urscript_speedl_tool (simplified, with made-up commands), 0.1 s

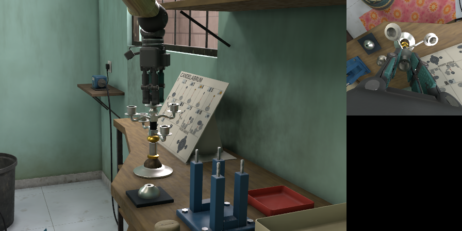R -57 201 1268, 1 100 -1, 32 0 95, 25. Camera 1259, 0 20 98, 100 -1 0

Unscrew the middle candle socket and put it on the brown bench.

speedl(in_tool([0.000, -0.003, -0.001, -0.01, 0.02, -2.09]), a=5)
rq_move(214)
